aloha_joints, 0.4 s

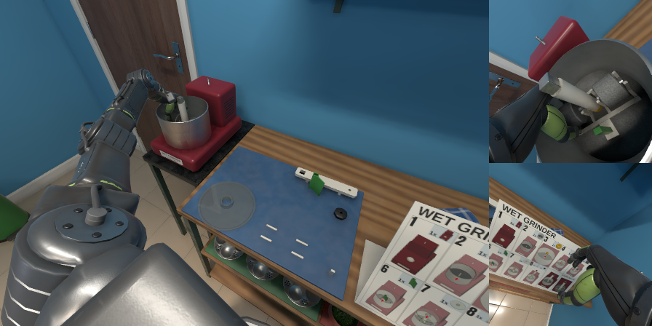R joints 91 90 -65 131 83 -82 43, 373 -343 331, 0 1 -100, 100 -2 0, 61, tips 15 9 124, 24 85 125, 6 85 126, -10 40 66, -22 39 60. L joints 52 63 -20 34 69 -60 -39, 483 728 150, -1 12 -99, -99 -14 0, 49, tips 13 -15 124, 24 -78 125, 6 -79 125, -10 -43 56, -22 -42 51. Torso joints 415. Base. Head 39 45. Camera 85 53 626, 55 44 -71, 62 -78 0
[0.902, 1.104, -0.341, 0.595, 1.200, -1.052, -0.687, 0.51, 0.013, -0.015, 0.124, 0.024, -0.078, 0.125, 0.006, -0.079, 0.125, -0.010, -0.043, 0.056, -0.022, -0.042, 0.051, 1.594, 1.572, -1.132, 2.290, 1.445, -1.435, 0.749, 0.64, 0.015, 0.009, 0.124, 0.024, 0.085, 0.125, 0.006, 0.085, 0.126, -0.010, 0.040, 0.066, -0.022, 0.039, 0.060, 0.415, 0.000, 0.000, 0.000, 0.675, 0.789]

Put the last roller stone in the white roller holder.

[0.883, 1.099, -0.336, 0.591, 1.203, -1.036, -0.685, 0.35, 0.017, -0.051, 0.114, 0.022, -0.058, 0.121, 0.005, -0.059, 0.119, -0.010, -0.043, 0.056, -0.022, -0.042, 0.051, 1.594, 1.573, -1.132, 2.290, 1.445, -1.435, 0.748, 0.64, 0.015, 0.009, 0.125, 0.024, 0.085, 0.125, 0.006, 0.085, 0.126, -0.010, 0.040, 0.065, -0.021, 0.039, 0.060, 0.415, 0.000, 0.000, 0.000, 0.674, 0.790]
